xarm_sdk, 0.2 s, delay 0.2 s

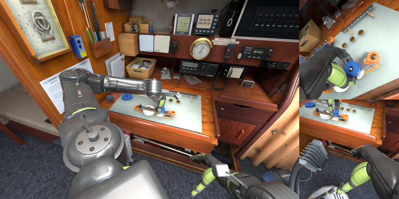R 282 141 63, -42 30 -86, 73 67 -12, 96, tips 15 -12 123, 21 106 124, 4 106 125, -13 107 122, -28 104 102. L 379 484 59, 0 0 -100, -75 -67 0, 43, tips 15 -16 124, 24 -74 125, 6 -74 126, -10 -43 56, -22 -42 51. Base. Head 59 38. Camera 64 77 531, 40 67 -62, 86 -51 0
right.set_servo_cartesian([281.6, 141.1, 63.5, -171.9, -30.1, 128.5])
right.set_gripper_position(850)
right.move_thumb(15.0, -12.0, 123.1)
right.move_index(21.1, 105.7, 124.2)
right.move_middle(4.0, 106.3, 125.3)
right.move_ring(-12.5, 106.7, 121.6)
right.move_little(-28.1, 104.4, 102.2)
left.set_servo_cartesian([379.2, 484.0, 59.0, 179.8, -0.1, -48.3])
left.set_gripper_position(382)
left.move_thumb(14.5, -16.0, 124.3)
left.move_index(23.8, -74.2, 125.2)
left.move_middle(6.1, -74.1, 125.5)
left.move_ring(-10.0, -42.6, 55.7)
left.move_little(-21.9, -41.6, 50.8)
base.move(0.0, 0.0, 0.0)
head.move(59.4, 38.5)

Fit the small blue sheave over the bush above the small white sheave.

right.set_servo_cartesian([281.7, 141.0, 63.4, -171.9, -30.1, 128.4])
left.set_servo_cartesian([379.5, 483.7, 51.0, 179.9, -0.1, -48.3])
left.set_gripper_position(251)
left.move_thumb(16.0, -33.4, 121.7)
left.move_index(22.9, -65.0, 123.3)
left.move_middle(5.9, -64.9, 123.3)
left.move_ring(-10.5, -42.2, 55.8)
left.move_little(-21.5, -41.6, 50.7)
base.move(0.1, -0.1, 0.0)
